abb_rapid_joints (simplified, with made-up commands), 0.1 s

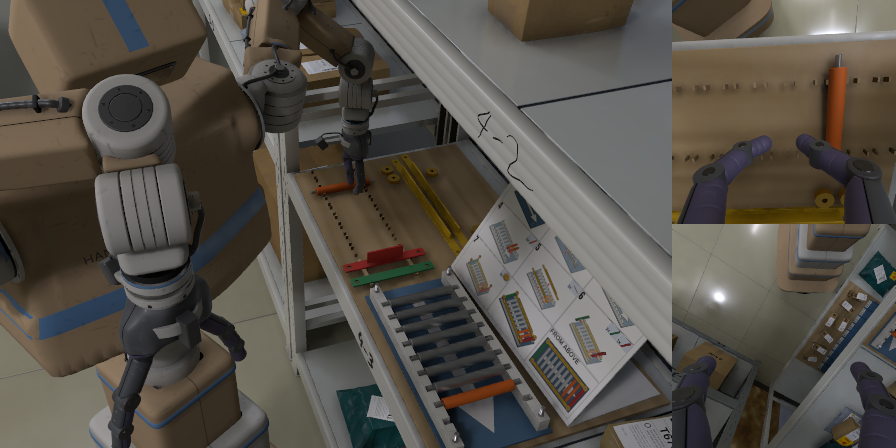R joints 150 9 -123 82 -84 60 58, 367 -179 453, 0 0 -100, 0 100 0, 126, tips 0 -74 146, 0 74 147. L joints 76 141 -119 108 -51 0 25, -73 595 72, 0 -1 -100, -87 49 0, 22, tips 0 20 146, 0 -19 147. Torso joints 547. Base. Camera 783 -410 1046, -52 57 -64, 74 67 0
T_ROB_R: MoveAbsJ [150.1,8.6,-123.0,82.0,-84.4,60.1,58.2], v10, fine, tool0;
T_ROB_R: g_MoveTo 126.1;
T_ROB_R: Set_thumb [0.0,-74.4,146.1];
T_ROB_R: Set_index [0.0,73.6,146.7];
T_ROB_L: MoveAbsJ [76.3,140.6,-118.8,108.4,-50.8,-0.3,25.1], v10, fine, tool0;
T_ROB_L: g_MoveTo 22.5;
T_ROB_L: Set_thumb [0.0,19.7,145.9];
T_ROB_L: Set_index [0.0,-19.4,146.8];
Set_torso [547.5];
Set_base [0.0,0.0,0.0];

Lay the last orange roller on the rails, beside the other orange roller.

T_ROB_L: MoveAbsJ [71.7,140.0,-123.4,101.3,-42.6,6.1,19.8], v300, fine, tool0;
T_ROB_L: g_MoveTo 22.2;
T_ROB_L: Set_thumb [0.0,19.0,146.1];
T_ROB_L: Set_index [0.0,-19.5,146.8];
